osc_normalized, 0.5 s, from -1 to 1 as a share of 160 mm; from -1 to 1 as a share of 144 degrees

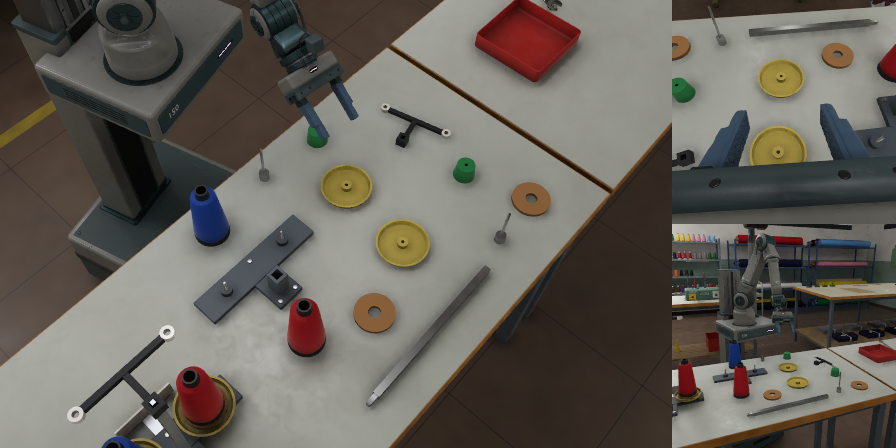R 523 -11 205, 74 -30 -61, -32 -94 8, 65. Base. Camera 911 -770 1264, -23 46 -86, 89 46 0

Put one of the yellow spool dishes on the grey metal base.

[0.002, 0.017, -0.677, 0.041, 0.062, 0.016, 0.17, 0.000, 0.000, 0.000]
